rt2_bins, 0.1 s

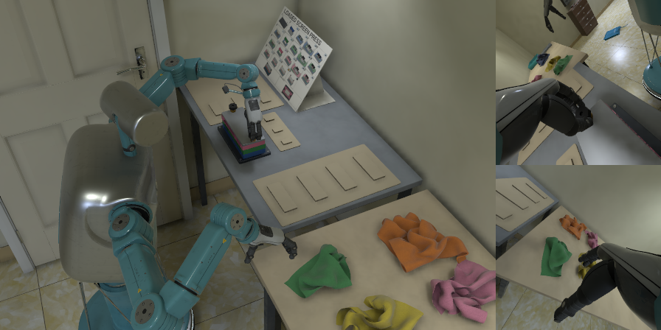R 474 -370 194, 0 0 -100, 100 0 0, 96, tips 15 -12 123, 21 106 124, 4 106 125. L 557 247 110, 0 0 -100, -11 99 0, 23, tips 21 -29 124, 23 -67 125, 5 -66 125. Base. Camera 273 -1202 1318, 13 72 -68, 98 -20 -2

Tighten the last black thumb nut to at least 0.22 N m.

0 128 128 128 128 128 128 0 128 128 128 128 128 128 128 128 128 128 128 128 128 128 85 237 128 128 128 128 128 128 128 128 128 128 128 128
